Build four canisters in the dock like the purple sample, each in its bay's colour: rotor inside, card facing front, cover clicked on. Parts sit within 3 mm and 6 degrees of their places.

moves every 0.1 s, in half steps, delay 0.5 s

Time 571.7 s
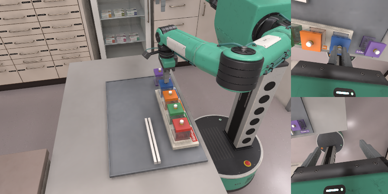C541 R516606550501600500481500598110e542571636 L518653449500600500483500598013e558583367

hold
L503500500500500500511
hold
hold
hold
L501488499
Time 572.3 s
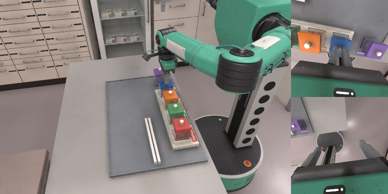C541 R516606550501600500481500598110e542571636 L518655449500600500483500598013e558584367

L501468499
L508438491500500500540
L523412478500500500540e535458478
L533408468500500500540e546456472
L536426465500500500540
L526454472500500500538
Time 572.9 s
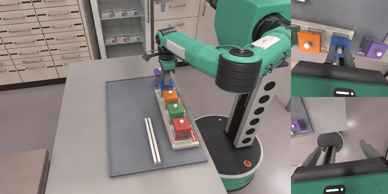C541 R516606550501600500481500598110e542571636 L518655449500600500483500599024e558584367

L512480487
hold
L501500501
hold
hold
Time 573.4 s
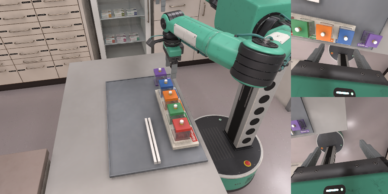C541 R517606550501600500481500598110e542571636 L523636443499600500483500599093e567576362

hold
hold
hold
hold
hold
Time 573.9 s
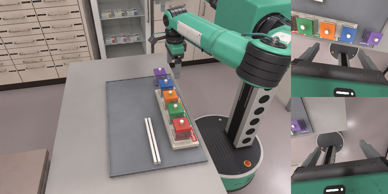C541 R516606550501600500481500598110e542571636 L525633442499600500483500598110e569575361

hold
hold
hold
hold
hold
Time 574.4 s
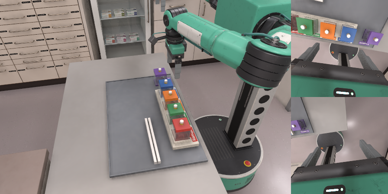C541 R516606550501600500481500598110e542571636 L525633442499600500483500598110e569575361

hold
hold
hold
hold
hold
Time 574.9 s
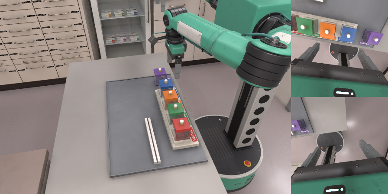C541 R516606550501600500481500598110e542571636 L525633442499600500483500598110e569575361

done
